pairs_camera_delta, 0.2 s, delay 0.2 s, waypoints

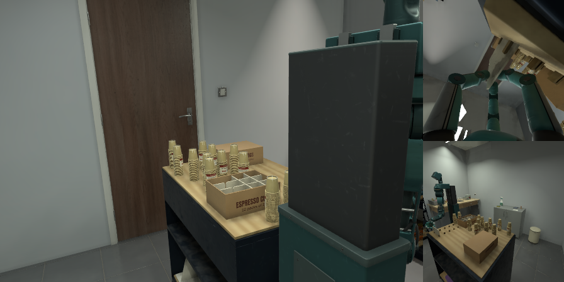R 547 157 1239, -41 -15 90, -91 13 -39, 15, tips 0 -17 151, 13 8 151, -13 8 151. Base. Camera 534, -5 -97 -22

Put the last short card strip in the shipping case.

position x=-1 y=+0 z=+3 rotation rx=-0.1 ry=+0.1 rz=+0.0 grip=-15 thumb thumb_x=+0 thumb_y=+2 thumb_z=+0 index index_x=-1 index_y=-1 index_z=+1 middle middle_x=+2 middle_y=-1 middle_z=+0 | base forward=+0 left=+0 turn_left=+0.0
